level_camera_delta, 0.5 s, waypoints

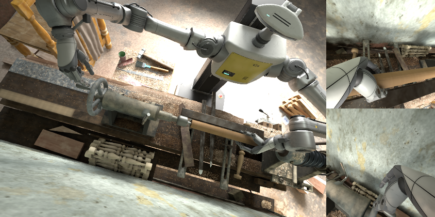R -221 568 298, 33 92 -20, -13 -16 -98, 25, tips 14 22 134, 17 78 136, 7 47 80, -11 43 71. L 470 748 112, -53 57 63, 19 -64 74, 25, tips 15 -31 134, 25 -74 136, 6 -69 135, -11 -64 131. Camera 1717, 11 95 31, 99 -11 0

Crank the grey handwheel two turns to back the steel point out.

R448568503510496510497t501501500i500499500m500499500r500500500 L500499500500500500497t500500499i500505499m500500500r500499500
